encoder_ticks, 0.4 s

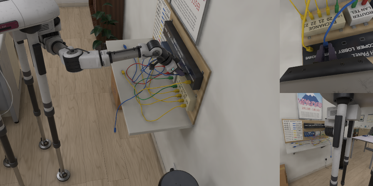R joints 99 104 -85 75 103 -53 0, 679 -578 1071, 66 -27 -70, 39 92 1, 14. Torso joints 598. Base. Camera -211 -1331 1988, 47 55 -69, 81 -58 8
3178,3229,1083,2902,3219,1444,2048,14,598,0,0,2048

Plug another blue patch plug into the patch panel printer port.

3156,3225,1082,2873,3217,1440,2040,0,598,0,0,2048
